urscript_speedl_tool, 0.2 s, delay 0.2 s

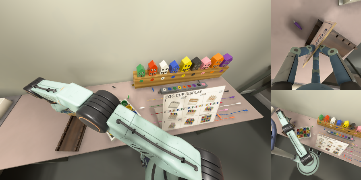R -423 570 248, 1 100 0, -1 0 -100, 0, tips 0 -10 145, 4 3 146, -6 3 145. Base. Camera 685, 0 80 60, 100 0 0

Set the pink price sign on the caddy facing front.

speedl(in_tool([0.006, 0.000, -0.113, 0.00, -0.04, 0.07]), a=5)
rq_move(183)
set_thumb([0.000, 0.000, 0.000])
set_index([0.000, 0.000, 0.000])
set_middle([0.000, 0.000, 0.000])
set_base([0.000, 0.000, 0.00])
